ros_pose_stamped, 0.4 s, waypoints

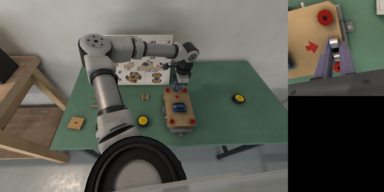R 662 -252 98, 0 0 -100, 99 -13 0, 12. Base. Head -7 54. Camera 242 -9 634, 58 -7 -81, -13 -99 0
pose: {position: {x: 0.6621, y: -0.2516, z: 0.0977}, orientation: {x: 0.751, y: 0.660, z: -0.001, w: 0.001}}
gripper: {position: 0.0124}
base: {forward: 0.0000, left: 0.0000, turn_left: 0.000}
head: {pan: -0.128, tilt: 0.948}

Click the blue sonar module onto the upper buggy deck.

pose: {position: {x: 0.6624, y: -0.2517, z: 0.0989}, orientation: {x: 0.751, y: 0.660, z: -0.001, w: 0.001}}
gripper: {position: 0.0524}
base: {forward: 0.0002, left: 0.0001, turn_left: 0.000}
